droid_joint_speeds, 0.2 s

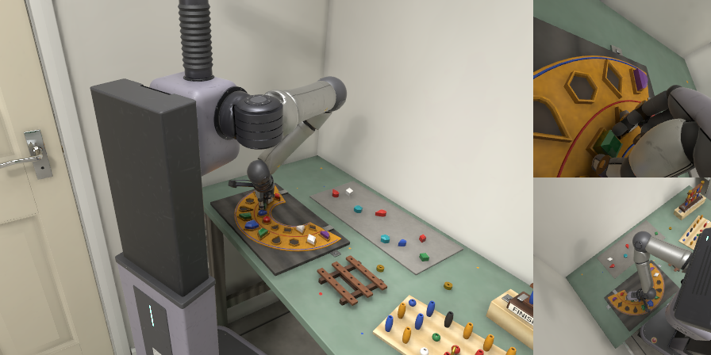R joints 94 4 30 125 11 65 -44, 318 24 792, 2 0 -100, 91 42 1, 14, tips 13 21 104, 13 58 105, 6 37 58, -8 34 52. Torso joints 830. Base. Camera -570 -684 1527, 69 54 -49, 62 -78 1

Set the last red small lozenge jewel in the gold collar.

[0.05, 0.01, 0.02, 0.05, 0.03, 0.00, -0.01, 0.82, -0.006, 0.000, 0.000, 0.000, 0.000, 0.000, -0.002, 0.000, 0.007, -0.001, 0.001, 0.014, 0.000, 0.000, 0.000, 0.00]
